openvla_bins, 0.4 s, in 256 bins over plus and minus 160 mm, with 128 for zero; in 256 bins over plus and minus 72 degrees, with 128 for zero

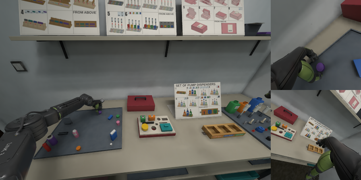R 383 42 208, 0 87 50, 17 -49 85, 96, tips 15 -12 123, 21 106 124, 4 106 125, -13 107 122, -28 104 102. L -322 179 802, 0 86 51, 1 51 -86, 42, tips 15 -18 124, 23 -75 125, 6 -75 125, -10 -41 66, -21 -40 60. Base. Head 10 30. Camera 606, 0 -86 -51

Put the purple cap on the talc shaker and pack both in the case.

128 128 128 128 128 128 255 128 128 128 128 128 128 128 128 128 128 128 128 128 128 128 127 137 133 128 127 128 112 128 128 128 128 128 128 128 128 128 128 128 128 128 128 128 128 128 128 128 128
